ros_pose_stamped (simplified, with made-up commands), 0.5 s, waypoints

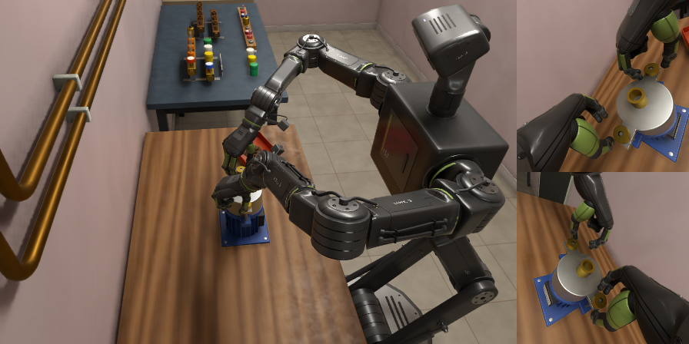R 473 -192 961, 0 0 -100, 82 57 0, 38, tips 15 20 124, 24 73 125, 6 73 126, -10 40 66, -21 39 60. L 506 -37 961, 0 1 -100, -85 53 0, 35, tips 15 -23 124, 23 -73 125, 6 -73 125, -10 -40 66, -21 -39 60. Base. Camera 552 734 1772, -11 -74 -66, -99 13 2
right_pose: {position: {x: 0.4727, y: -0.1922, z: 0.9613}, orientation: {x: -0.466, y: -0.885, z: 0.001, w: 0.002}}
right_gripper: {position: 0.0381}
right_thumb: {thumb_x: 0.0152, thumb_y: 0.0199, thumb_z: 0.1245}
right_index: {index_x: 0.0237, index_y: 0.0728, index_z: 0.1249}
right_middle: {middle_x: 0.0064, middle_y: 0.0732, middle_z: 0.1258}
right_ring: {ring_x: -0.0097, ring_y: 0.0404, ring_z: 0.0657}
right_little: {little_x: -0.0211, little_y: 0.0388, little_z: 0.0599}
left_pose: {position: {x: 0.5064, y: -0.0371, z: 0.9615}, orientation: {x: -0.484, y: 0.875, z: 0.004, w: 0.002}}
left_gripper: {position: 0.0351}
left_thumb: {thumb_x: 0.0148, thumb_y: -0.0232, thumb_z: 0.1240}
left_index: {index_x: 0.0235, index_y: -0.0735, index_z: 0.1251}
left_middle: {middle_x: 0.0062, middle_y: -0.0731, middle_z: 0.1255}
left_ring: {ring_x: -0.0097, ring_y: -0.0402, ring_z: 0.0659}
left_little: {little_x: -0.0211, little_y: -0.0393, little_z: 0.0598}
base: {forward: 0.0000, left: 0.0000, turn_left: 0.000}

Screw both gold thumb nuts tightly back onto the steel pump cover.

right_pose: {position: {x: 0.4717, y: -0.1918, z: 0.9622}, orientation: {x: -0.466, y: -0.885, z: 0.000, w: 0.001}}
right_gripper: {position: 0.0379}
right_thumb: {thumb_x: 0.0155, thumb_y: 0.0196, thumb_z: 0.1244}
right_ring: {ring_x: -0.0098, ring_y: 0.0405, ring_z: 0.0655}
right_little: {little_x: -0.0216, little_y: 0.0389, little_z: 0.0593}
left_pose: {position: {x: 0.4715, y: -0.0452, z: 0.9619}, orientation: {x: -0.484, y: 0.875, z: 0.003, w: 0.003}}
left_gripper: {position: 0.0377}
left_thumb: {thumb_x: 0.0150, thumb_y: -0.0202, thumb_z: 0.1239}
left_index: {index_x: 0.0235, index_y: -0.0736, index_z: 0.1251}
left_ring: {ring_x: -0.0098, ring_y: -0.0403, ring_z: 0.0657}
left_little: {little_x: -0.0217, little_y: -0.0391, little_z: 0.0591}
base: {forward: 0.0002, left: -0.0001, turn_left: 0.000}
